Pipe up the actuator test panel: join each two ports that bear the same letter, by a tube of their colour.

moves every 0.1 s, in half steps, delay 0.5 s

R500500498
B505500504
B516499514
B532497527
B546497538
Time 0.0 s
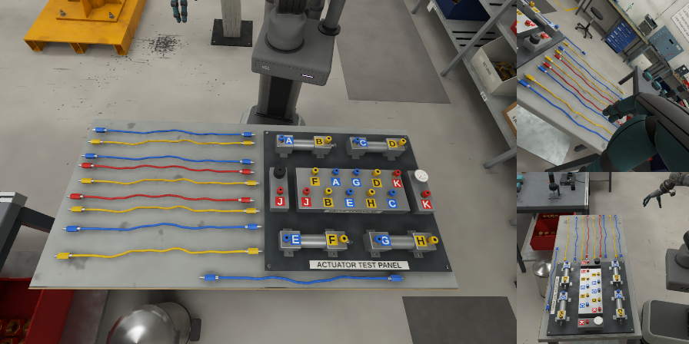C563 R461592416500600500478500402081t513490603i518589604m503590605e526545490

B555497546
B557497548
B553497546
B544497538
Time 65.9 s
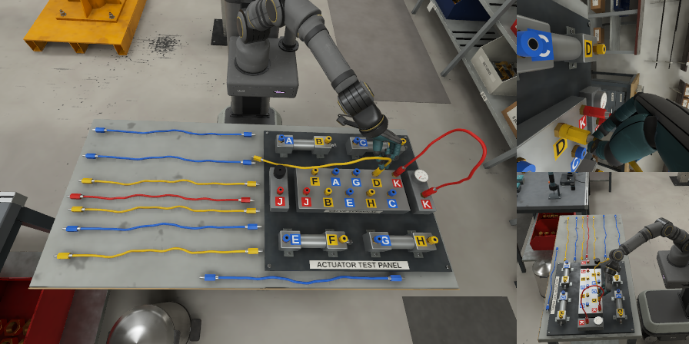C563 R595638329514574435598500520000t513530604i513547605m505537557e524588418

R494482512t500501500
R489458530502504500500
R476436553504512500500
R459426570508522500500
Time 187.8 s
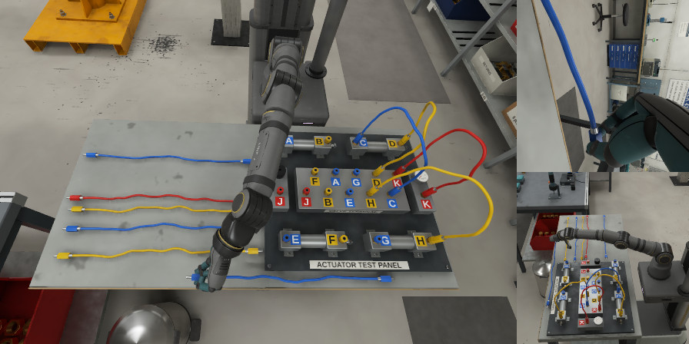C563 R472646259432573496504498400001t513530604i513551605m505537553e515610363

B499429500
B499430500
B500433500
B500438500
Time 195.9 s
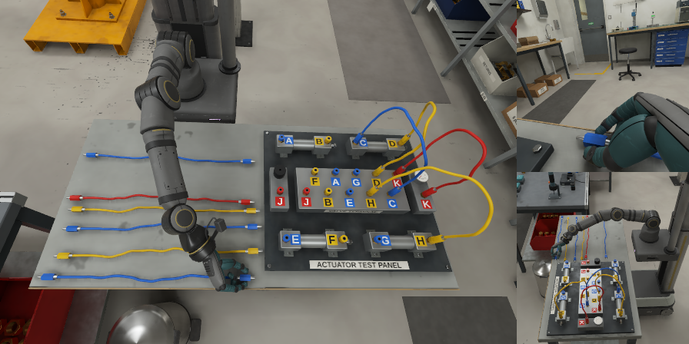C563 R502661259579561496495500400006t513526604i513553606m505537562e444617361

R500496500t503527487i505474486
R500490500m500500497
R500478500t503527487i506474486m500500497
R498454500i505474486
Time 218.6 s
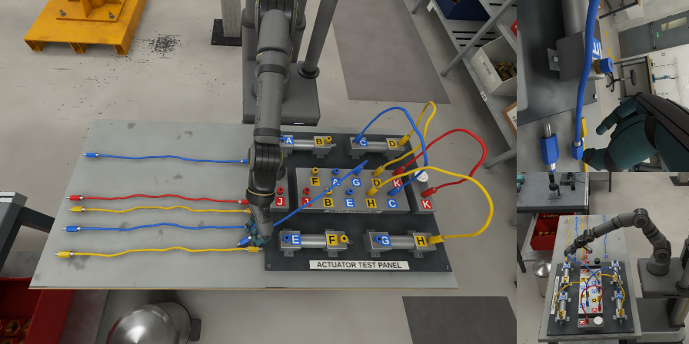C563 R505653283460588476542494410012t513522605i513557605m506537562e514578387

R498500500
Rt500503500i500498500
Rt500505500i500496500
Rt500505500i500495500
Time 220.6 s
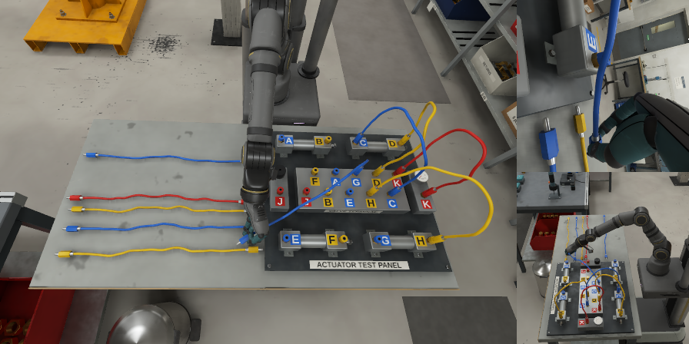C563 R503648282462588473542490410001t512529604i513550605m506537556e512577389

R500498500
R502496500500500498500
R512478500504502492500
R524460497507504486500
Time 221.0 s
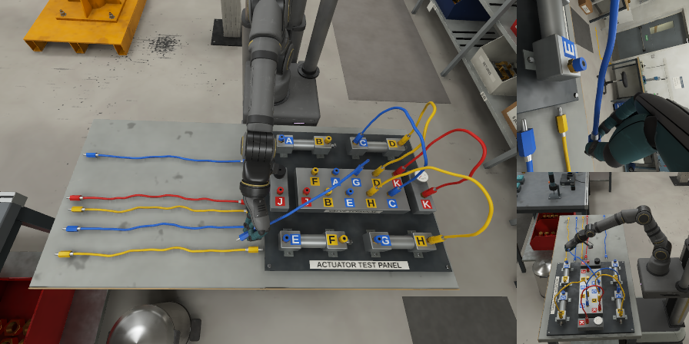C563 R503643282462588473542490410001t514529604i514549605m506537554e512576391

R550446496515510475500
R576444495521514467500
R602446496525516459500e513510482
R614450496522514455500
R620456498520510451500
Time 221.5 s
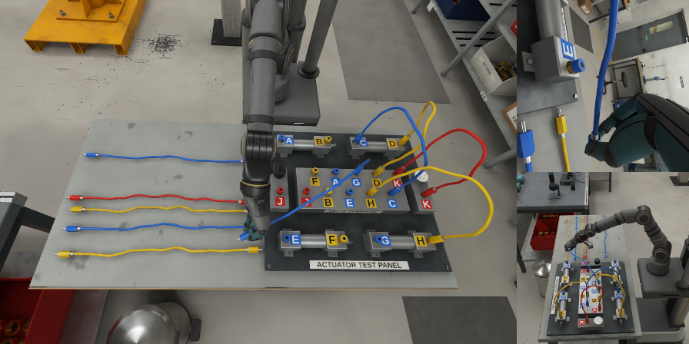C563 R505642282464590474541490410002t514529604i514549605m506538553e512575391

R624462497518506449500
R626470497516502447500
R628476497512498446500
R630484497512496446500
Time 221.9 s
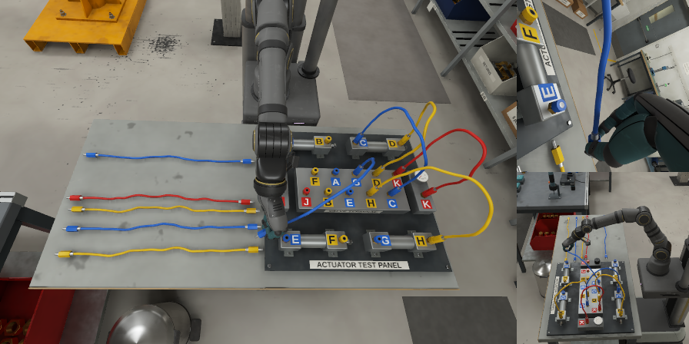C563 R519632282482597488532494406002t514529604i514549605m506538553e514577389

R632492497512494446500
R632502493514496449500
R628510489514498451500
R612522488516502457500
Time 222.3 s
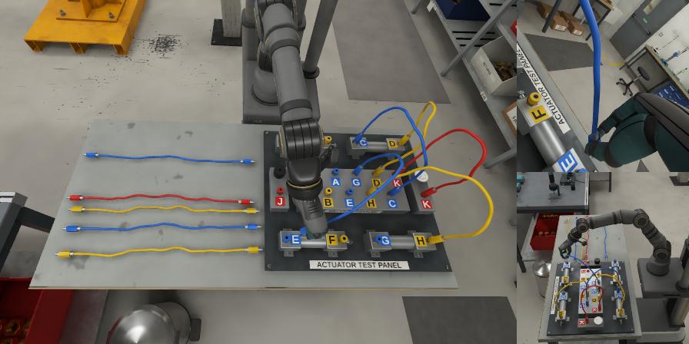C563 R542626282512599499527496404002t514529604i514549605m506538553e516580384

R594534489517504463500
R560546492513504474500
R532552497507504484500
R510538500
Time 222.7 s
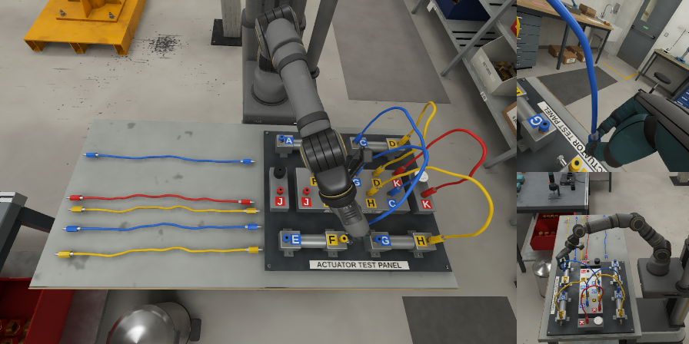C563 R566625282542590507528495404002t514529604i514549605m506538553e518586378

hold
R500504500
R498500500
hold
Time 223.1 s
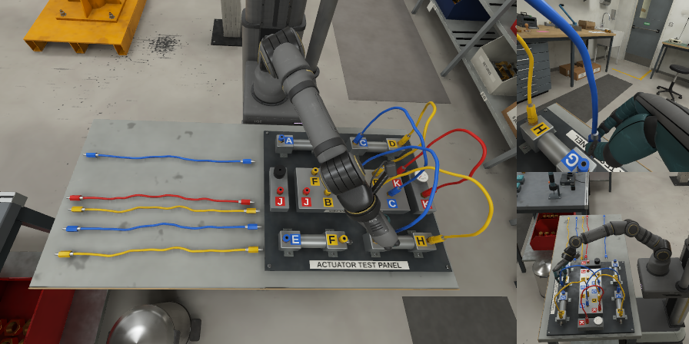C563 R583631280560579514526498403002t514529604i514549605m506538553e520592372

hold
R498502502
R498508502
R498510502
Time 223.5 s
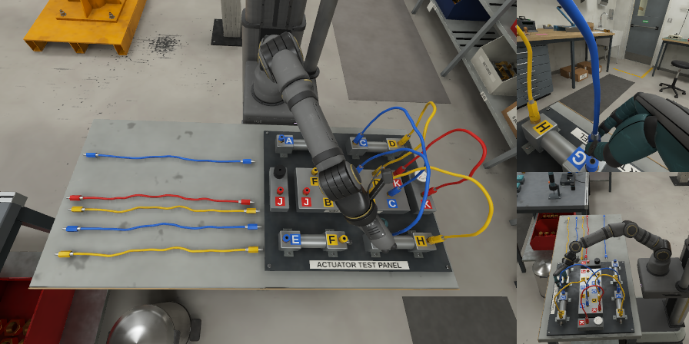C563 R583635280561578514525498403002t514529604i514549605m506538553e520592372

R498508502
R498506500
R498506500
R500508500
R500508500
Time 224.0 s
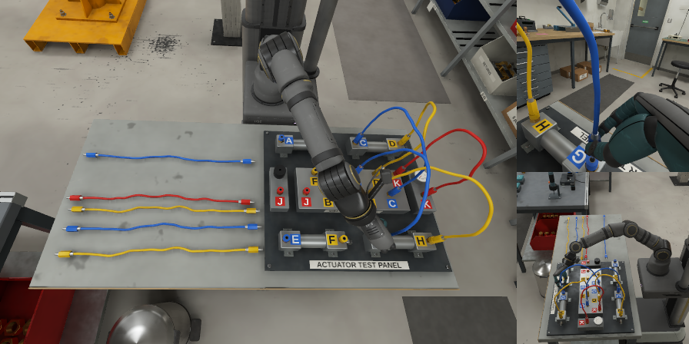C563 R583636280561578514525498403002t514529604i514549605m506538553e519592372

hold
R498504500
Rt502527487
hold
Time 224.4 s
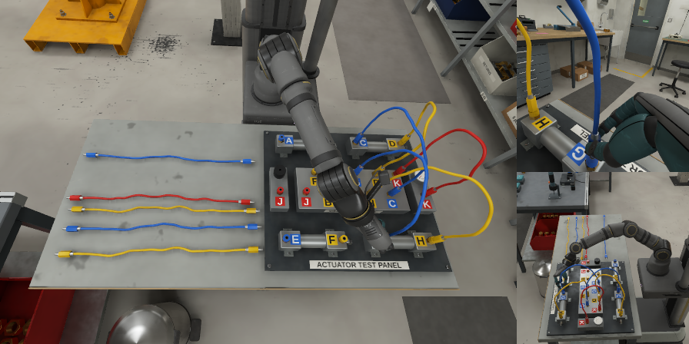C563 R583637280561578514525498403002t514529604i514549605m506538553e519593372

hold
hold
R500508500
R500512500
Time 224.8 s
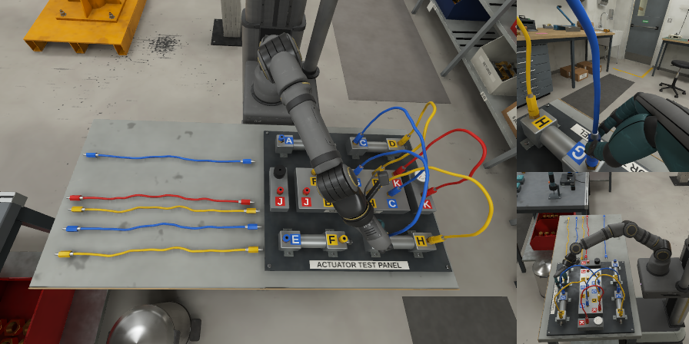C563 R583637280562578514525498403002t514529604i514550605m506538553e519593372

R500516502
R498520502
hold
R500514500
hold
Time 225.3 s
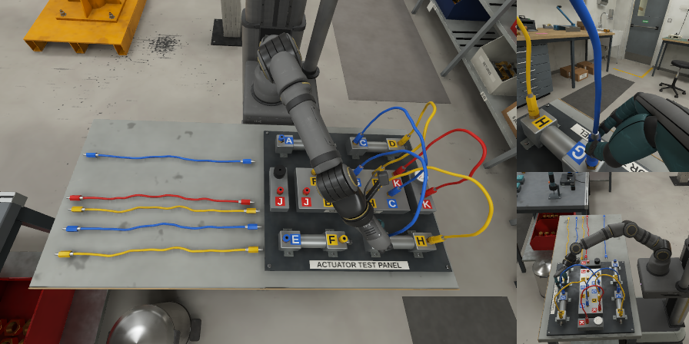C563 R583638281562578514525498403002t514530604i514550605m506538553e519593371

hold
hold
hold
R500516500
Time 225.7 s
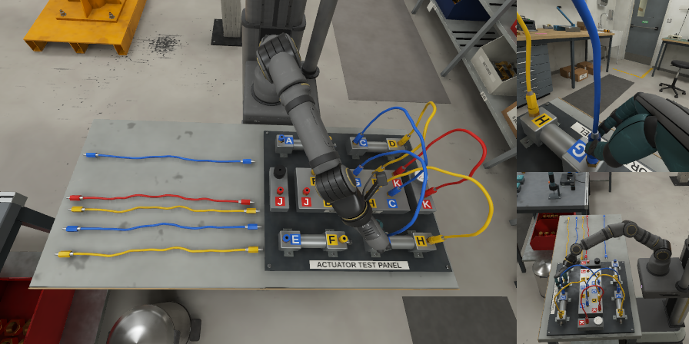C563 R583639281562577514525497403001t514530604i514550605m506538553e518593371

Rt501520492i503479491
R500510500t500507498i501493498
R500502500t499500500i500501500
R498496500500500508500t499499500
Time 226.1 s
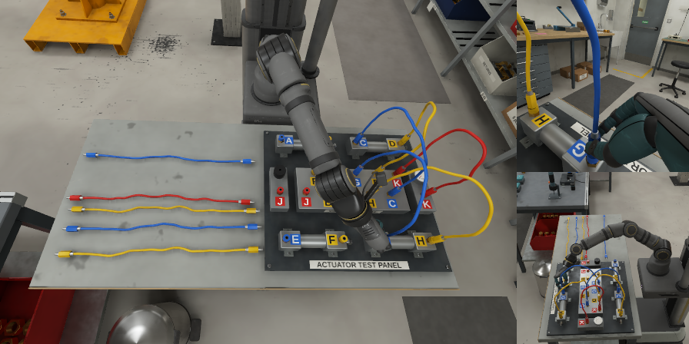C563 R583639281562577514525497403001t515530604i514550605m506538553e518593371

R496490498499500514500t499498500i499501500
R494484496497500522500t500498500i500502500
R492480496497500526500t500495500i500504500m500500501
R496480498499500520500t499496500i499503500m500499505
